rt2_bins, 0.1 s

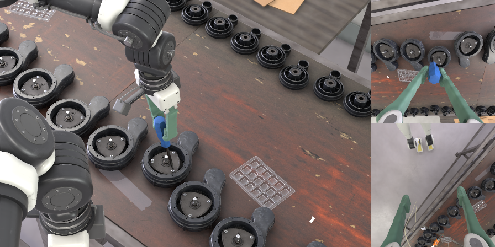R 424 86 405, 0 0 -100, 0 100 0, 124. L 591 510 205, 12 3 -99, -47 88 -2, 23. Camera 503 -343 1241, 10 64 -77, 99 -12 3

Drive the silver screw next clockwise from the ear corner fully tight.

0 128 128 128 128 128 128 0 128 128 128 127 127 143 255
